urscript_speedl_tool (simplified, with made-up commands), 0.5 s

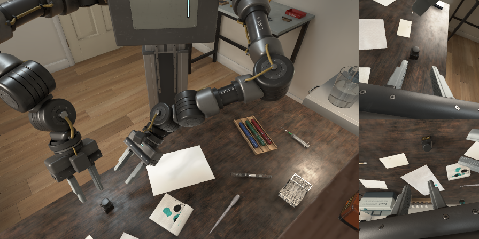R -222 547 294, 26 89 -38, 67 12 73, 36. L -165 617 387, -60 61 -52, -69 -6 72, 47. Base. Camera 707, 0 71 71, 100 0 0

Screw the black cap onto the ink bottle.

right: speedl(in_tool([0.004, -0.032, 0.061, 0.10, -0.31, -0.01]), a=5)
right: rq_move(171)
left: speedl(in_tool([0.043, 0.006, -0.045, -0.10, -0.12, 0.00]), a=5)
left: rq_move(145)
set_base([0.000, 0.000, 0.000])
